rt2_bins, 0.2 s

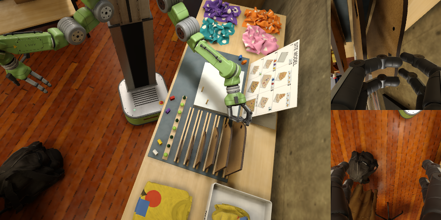R 267 -549 222, 0 0 -100, 54 84 0, 126, tips 18 -74 147, 18 74 147, -18 74 147, -18 -74 147. L 723 342 171, 85 -3 -52, 21 94 27, 0, tips 18 32 141, 18 16 121, -18 16 121, -18 33 147. Base. Camera 943 -100 1028, -41 14 -90, 29 96 1

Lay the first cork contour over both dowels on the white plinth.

0 128 128 128 128 128 128 0 128 128 128 128 128 128 128 128 128 128 128 128 135 124 121 128 128 128 255 128 128 128 128 128 128 128 128 128 128 128 128 128 128 128
